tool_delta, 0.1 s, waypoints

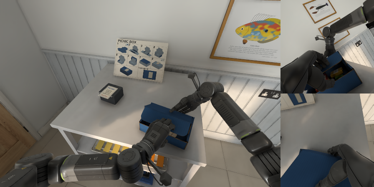R 176 527 481, -78 61 -16, 36 64 68, 96, tips 15 -12 123, 21 106 124, 4 107 125, -13 107 121, -28 104 102. L 118 489 309, 47 74 48, -41 66 -63, 44, tips 15 -17 124, 21 -76 125, 4 -76 125, -13 -77 122, -28 -79 109. Base. Head 6 41. Camera 1491, 0 65 76, 100 0 0

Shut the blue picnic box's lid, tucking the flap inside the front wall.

R501501500t499499500i500500500m500500500r500500501l500500500 L495507525507500501499t500500500i500500500m500500501r500500500l501499500 B500500500 E499500
